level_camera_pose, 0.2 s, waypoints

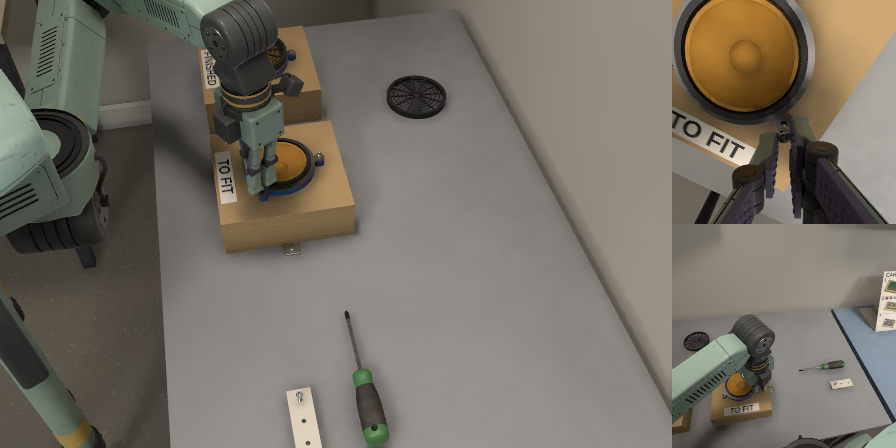R -111 749 717, 0 100 0, 66 0 -75, 8. Base. Camera 873, 0 77 64, 100 0 0
R472687429500600500566500425008 B500500500

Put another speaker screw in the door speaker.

R472689429500600500566500425006
